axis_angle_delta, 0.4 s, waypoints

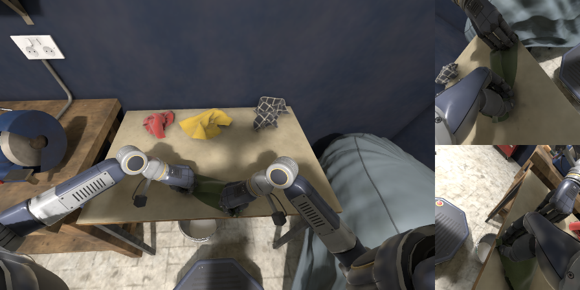R 312 -68 815, 0 -1 -100, -1 100 -1, 10, tips 16 34 125, 21 58 126, 4 60 126, -13 58 122, -28 61 109. L 392 96 816, 9 0 -100, -1 100 0, 6, tips 16 -35 124, 21 -55 125, 4 -58 125, -12 -59 122, -28 -61 109. Base. Head -3 50. Camera 109 -4 1402, 64 -4 -77, -5 -100 0

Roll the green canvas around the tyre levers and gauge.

right position: 0.0 -0.1 -0.2; rotation: -0.94 0.35 0.01 0.2; gripper: 0.0; thumb: -0.1 0.9 0.0; index: 0.0 -1.0 -0.1; middle: 0.0 -1.0 0.0; ring: 0.0 -1.0 0.0; little: 0.0 -0.6 0.0
left position: 0.1 -0.1 -0.3; gripper: 0.0; thumb: -0.1 -0.6 0.0; index: 0.0 0.8 -0.1; middle: 0.0 0.7 0.0; ring: 0.0 0.8 0.0; little: 0.0 0.6 0.0
base: 0.0 0.0 0.0
